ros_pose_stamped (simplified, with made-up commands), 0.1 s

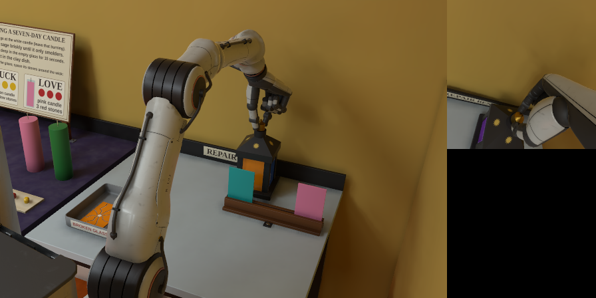R 788 101 1096, 0 2 -100, 98 -20 -1, 10, tips 22 45 176, 22 90 178, 10 64 90, -14 60 80, -31 60 72. Base. Camera -410 -451 1667, 77 44 -45, 51 -86 4
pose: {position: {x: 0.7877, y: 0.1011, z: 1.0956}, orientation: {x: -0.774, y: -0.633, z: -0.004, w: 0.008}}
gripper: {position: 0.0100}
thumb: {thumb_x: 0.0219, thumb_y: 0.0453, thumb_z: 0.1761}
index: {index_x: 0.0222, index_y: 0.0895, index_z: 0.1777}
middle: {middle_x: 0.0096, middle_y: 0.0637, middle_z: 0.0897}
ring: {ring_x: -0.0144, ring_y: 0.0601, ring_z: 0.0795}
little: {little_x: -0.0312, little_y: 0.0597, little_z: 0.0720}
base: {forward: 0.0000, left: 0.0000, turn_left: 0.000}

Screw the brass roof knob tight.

pose: {position: {x: 0.7881, y: 0.1010, z: 1.0945}, orientation: {x: -0.864, y: -0.504, z: 0.000, w: 0.006}}
gripper: {position: 0.0000}
thumb: {thumb_x: 0.0224, thumb_y: 0.0534, thumb_z: 0.1738}
index: {index_x: 0.0233, index_y: 0.0811, index_z: 0.1751}
middle: {middle_x: 0.0095, middle_y: 0.0638, middle_z: 0.0897}
ring: {ring_x: -0.0148, ring_y: 0.0605, ring_z: 0.0794}
little: {little_x: -0.0305, little_y: 0.0596, little_z: 0.0718}
base: {forward: 0.0000, left: -0.0001, turn_left: 0.000}
